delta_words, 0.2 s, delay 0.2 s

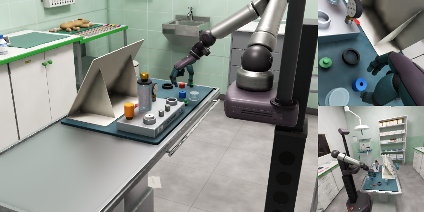R 112 555 1662, 0 100 0, -99 0 -12, 44, tips 15 17 124, 23 76 125, 6 76 125, -10 40 66, -21 39 60. Base. Camera 635, 0 37 93, 100 0 0

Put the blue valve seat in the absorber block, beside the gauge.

R right 1 down 24 tipleft 1 open 1t499499500i500501500r500500500l500500500 B500500500
